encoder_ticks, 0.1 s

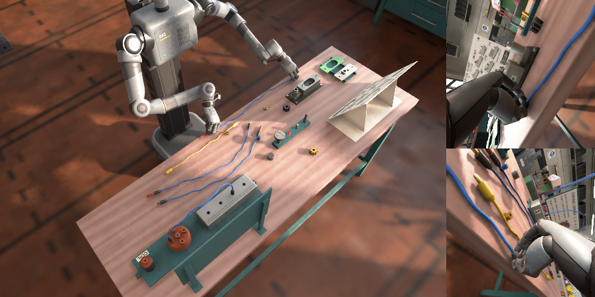R joints 33 30 -77 106 -10 -105 77, 470 -88 877, 7 -48 -88, 98 -10 14, 11, tips 16 24 123, 24 52 122, 6 50 122, -13 41 57. L joints -21 51 -2 104 13 -32 12, 483 531 878, 21 43 -88, -97 18 -14, 9, tips 14 -32 123, 25 -59 124, 6 -56 125, -13 -42 58. Torso joints 735. Base. Camera 1327 -672 2282, -44 34 -83, 65 76 -3
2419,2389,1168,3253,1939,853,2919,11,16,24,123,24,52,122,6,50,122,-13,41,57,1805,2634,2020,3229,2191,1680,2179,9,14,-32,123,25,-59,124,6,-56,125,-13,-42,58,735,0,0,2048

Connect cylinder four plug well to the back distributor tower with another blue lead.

2424,2391,1175,3260,1940,848,2913,0,19,47,116,24,48,120,6,46,119,-13,41,58,1802,2643,2022,3233,2203,1673,2179,0,19,-55,115,24,-46,120,6,-44,119,-13,-42,57,735,0,0,2048
